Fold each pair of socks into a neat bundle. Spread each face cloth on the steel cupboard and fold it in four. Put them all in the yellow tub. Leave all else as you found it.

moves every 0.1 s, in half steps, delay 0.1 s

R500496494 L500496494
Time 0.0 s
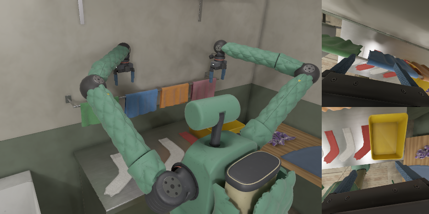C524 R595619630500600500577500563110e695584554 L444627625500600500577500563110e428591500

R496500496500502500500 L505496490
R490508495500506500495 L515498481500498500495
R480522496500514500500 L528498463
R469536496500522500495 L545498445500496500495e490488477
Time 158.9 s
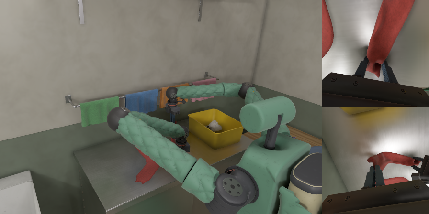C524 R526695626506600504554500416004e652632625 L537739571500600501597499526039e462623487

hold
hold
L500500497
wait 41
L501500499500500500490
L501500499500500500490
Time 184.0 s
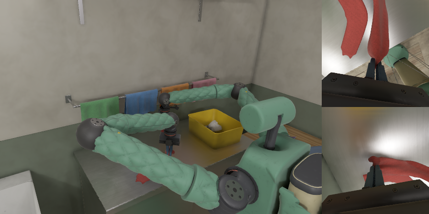C524 R512701611506600503555500416002e638633623 L516701534500600500598500480005e446612434

R447502489 L453498481500514500500
R454502488 L458498481501512501500
R462502489 L465500486500510503500
R473500492 L476500489499508501500
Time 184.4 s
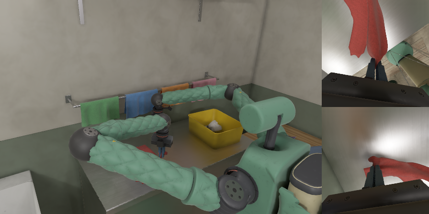C524 R501701608506600503555500416002e627633621 L505701530500600501595500470005e444616424

R485502495 L489500494
L497498497
hold
hold
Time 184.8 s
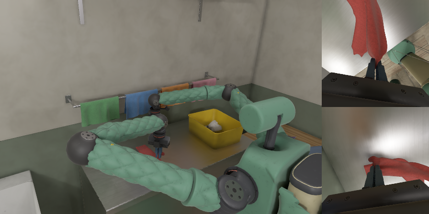C524 R497701608505600503555500416002e623634620 L502701529500600500595500468005e443618420

hold
hold
hold
R503500500 L506500503
R504500502
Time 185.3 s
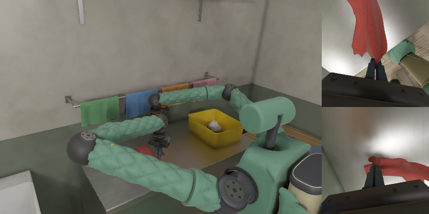C524 R497701608505600503555500416002e623634620 L502701529500600500595500468005e443618420

hold
hold
hold
hold
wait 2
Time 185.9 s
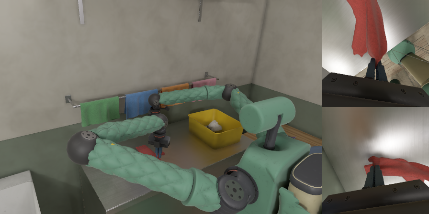C524 R497701608505600503555500416002e623634620 L502701529500600500595500468005e443618420

R503508500 L504506502500502500500
R503516500 L504516502500502497500
R501530499 L503530500499502496500e490530528
R499540499501502499500 L499540499497502494500e490532528
R496548498 L496546498498502491500e489538526
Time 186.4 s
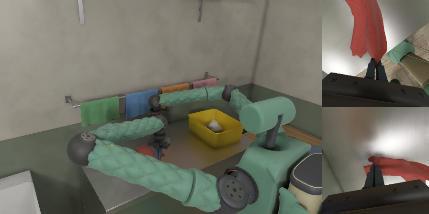C524 R497705608505600503555500416002e622636620 L502704530501600500594498467005e442620421

R492548497 L492548497496502490500
R489548497e454544494 L487546498495502488500
R485546498e448542491 L485544498496502487500
R476540498 L478536496494502484500
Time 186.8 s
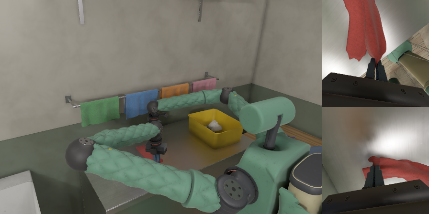C524 R495716608506600504554500416002e618641620 L499715529510599496593489466005e439628420

R470536497 L471532492491504481500
R469534496 L468530492492504480500
R469532499 L469530493492502480500
R468532497 L469530496491502478500
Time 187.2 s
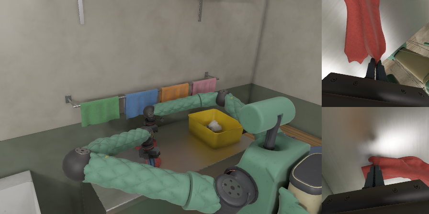C524 R488724607506600504554500416002e611645618 L493722528524597491590475464005e437637416

R469534499 L469528496491502478500
R472534499 L472530496491502478500e493542531
R472536496 L473532495491502478500
R475536496e436546475 L475532496492502480500
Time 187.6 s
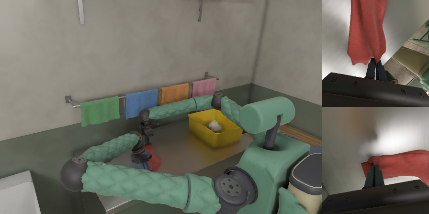C524 R481731607506600504554500416002e604651615 L486729527539591484584458465005e436644415

R478534496 L476532495492502483500
R483524499 L483524497495502488500
R492518500 L492516497498502491500
R499510499 L499506499499500496500
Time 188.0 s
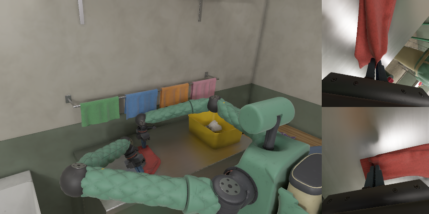C524 R476737607507600504554500416002e600653614 L481734526548585479578447466005e435648416

R501506499
hold
hold
hold
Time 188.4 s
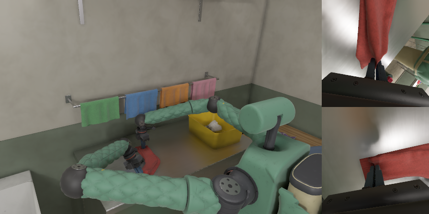C524 R476737607506600504554500416002e599653613 L481735526550584479577446466005e435650416

hold
R501504501500500500510 L503498500500500500504
R500504503 L503498500500500500509
R500504506 L503498500
R500500506501500501507 L504496499500500500515
